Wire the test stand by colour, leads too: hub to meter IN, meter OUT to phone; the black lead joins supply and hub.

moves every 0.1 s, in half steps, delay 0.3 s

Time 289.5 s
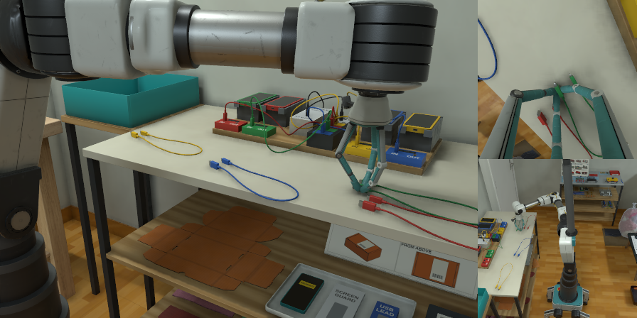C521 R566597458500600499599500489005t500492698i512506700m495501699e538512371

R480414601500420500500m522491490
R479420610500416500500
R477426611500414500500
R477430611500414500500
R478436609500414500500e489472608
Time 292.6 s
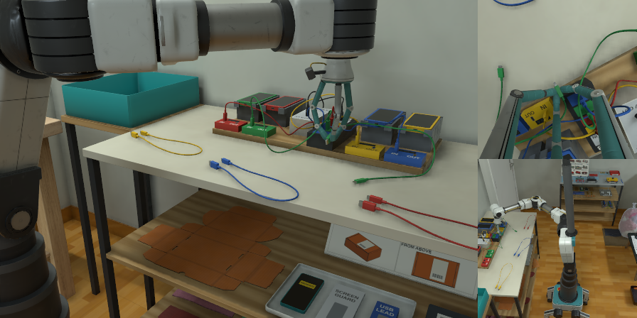C521 R558587509500600500504500600003t500493698i512506699m496500698e537510419

R502512508
hold
hold
hold
R503496505
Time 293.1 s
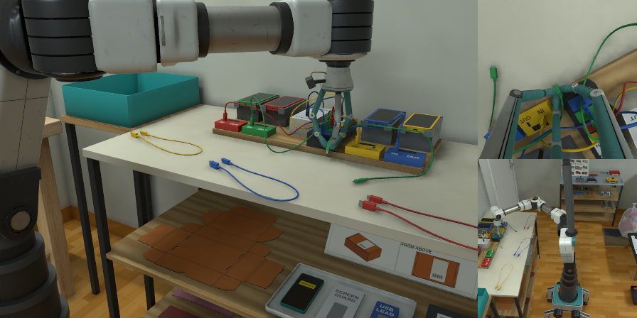C521 R559591510500600500504500600004t500492698i513504699m496499698e537511421

R502496508
R502496508
hold
R501496506
hold
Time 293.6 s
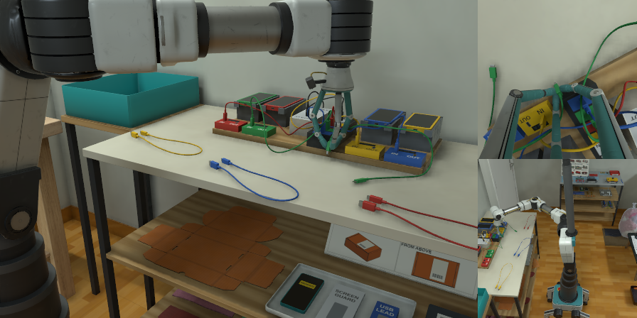C521 R559592510500600500504500600004t500492698i513503699m497498698e536511421

hold
hold
R499496503t500524490i466485483m530487483
R498496501t500527488i462483480m533485480
R497496499500500500500t500527488i461482480m534484480
R497492499
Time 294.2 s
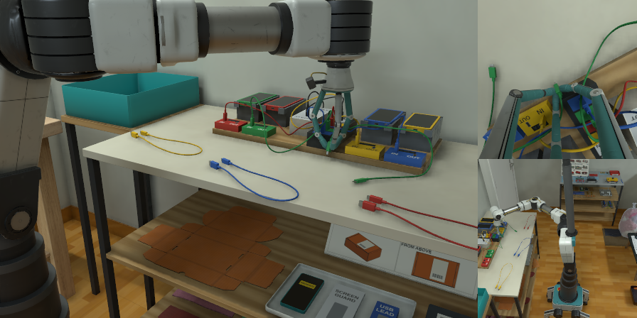C521 R559592510500600500504500600004t500492698i513503699m497498698e536511421

R493476495
R489452488
R489420488502500499500
R491396491m534483479e501456488
R487374500504500498500
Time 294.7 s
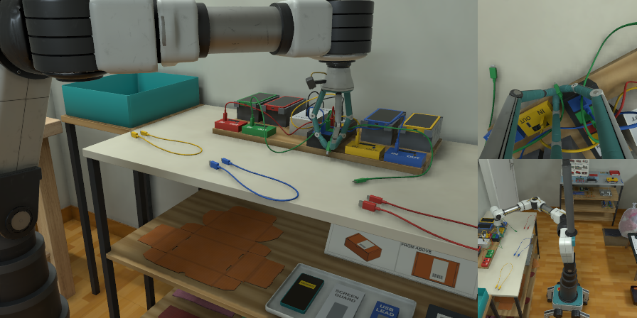C521 R559591510500600499504501600003t500493697i512504699m497499698e537511421

R473364514507500496500
R441390542511500492500
R407430573515500490500
R383472595517500489500e481488550
R376494603519500488500e478496561
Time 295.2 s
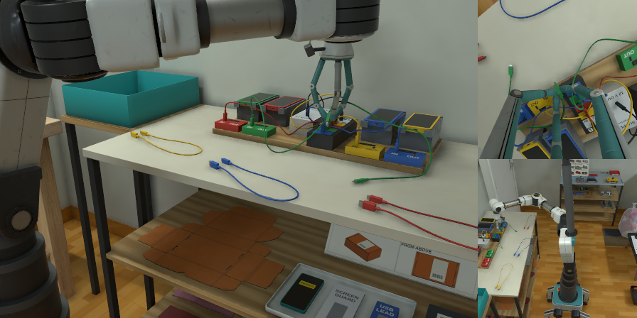C521 R557569510501600502504498600002t500494697i512504699m497499698e537502417

R373508602519500488500e474502563
R377518601519500490500e472510567
R386536593519500490500
R403550578518500491500
R434560550514500493500
